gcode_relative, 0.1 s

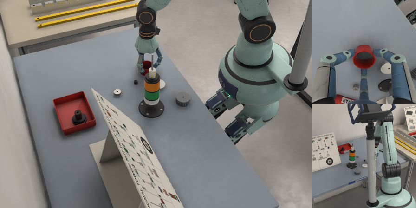R 359 -145 818, 0 0 -100, -14 99 0, 53, tips 0 -34 147, 30 17 147, -31 18 147. Base. Camera 768 804 1712, -29 -61 -74, -91 41 2

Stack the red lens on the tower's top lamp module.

G91 G1 X0.0 Y0.0 Z0.0 A0.0 B0.0 C0.0 S37.3
M100 (thumb) 0.0 1.2 -0.8
M100 (index) -3.9 -2.1 -1.7
M100 (middle) 2.4 -1.6 -0.8
